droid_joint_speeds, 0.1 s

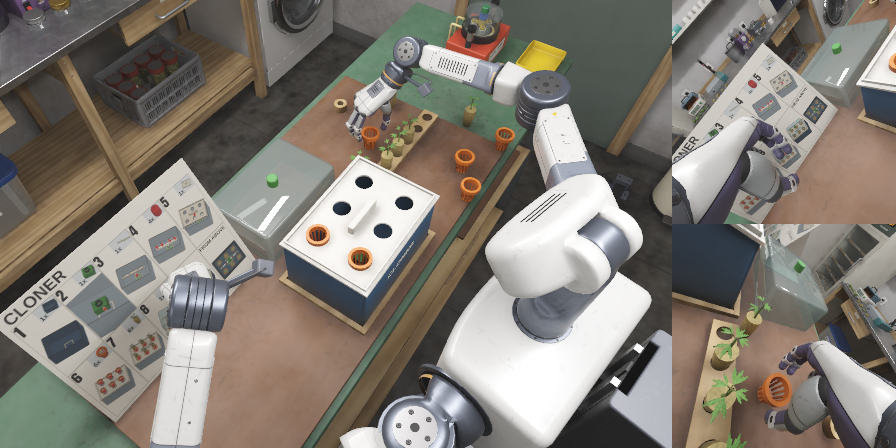R joints 93 48 -101 58 131 -68 -69, 652 -329 70, 0 0 -100, 34 94 0, 59, tips 15 9 124, 24 84 125, 6 84 125, -10 40 66, -21 39 60. L joints 77 72 -49 124 82 -88 35, 469 289 218, -2 1 -100, -97 24 3, 28, tips 15 -25 125, 23 -69 125, 7 -68 125, -10 -40 66, -21 -39 59. Torso joints 644. Base. Camera 37 406 1022, 41 -40 -82, -71 -71 -1

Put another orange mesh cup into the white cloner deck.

[-0.01, 0.00, 0.00, -0.02, 0.01, -0.01, -0.01, 0.38, 0.000, 0.000, 0.000, 0.000, 0.000, 0.000, 0.000, 0.000, 0.000, 0.000, 0.000, 0.000, 0.000, 0.000, 0.000, 0.01, -0.01, 0.00, 0.00, -0.01, -0.01, 0.01, 0.71, 0.000, 0.000, 0.000, 0.000, 0.000, 0.000, 0.000, 0.000, 0.000, 0.000, 0.000, 0.000, 0.000, 0.000, 0.000, 0.000, 0.000, 0.000, 0.00]
